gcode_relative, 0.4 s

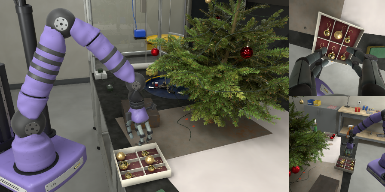R 345 295 153, 4 4 -100, 91 -42 2, 49, tips 18 -33 147, 18 33 147, -18 32 147, -18 -32 146. Camera 834 -524 767, -45 80 -40, 87 49 0

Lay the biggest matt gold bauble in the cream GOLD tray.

G91 G1 X-7.1 Y-7.0 Z22.7 A2.0 B-2.0 C0.0 S49.1
